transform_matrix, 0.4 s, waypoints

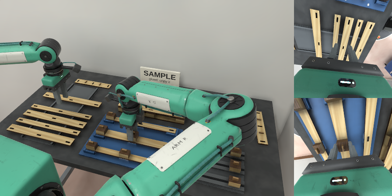R 546 -104 44, 0 0 -100, 99 11 0, 35. L 542 206 128, 0 0 -100, -99 -11 0, 34. Base. Camera -54 -440 731, 73 33 -60, 40 -91 -1
right matrix: -0.105 0.994 -0.003 0.546 0.994 0.105 -0.004 -0.104 -0.004 -0.003 -1.000 0.044; gripper: 0.035
left matrix: 0.111 -0.994 0.004 0.542 -0.994 -0.111 -0.004 0.206 0.005 -0.004 -1.000 0.128; gripper: 0.034
base: 0.000 0.000 0.000

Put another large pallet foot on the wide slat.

right matrix: -0.105 0.994 -0.002 0.546 0.994 0.105 -0.002 -0.104 -0.002 -0.002 -1.000 0.037; gripper: 0.000
left matrix: 0.111 -0.994 0.004 0.542 -0.994 -0.111 -0.004 0.205 0.004 -0.004 -1.000 0.128
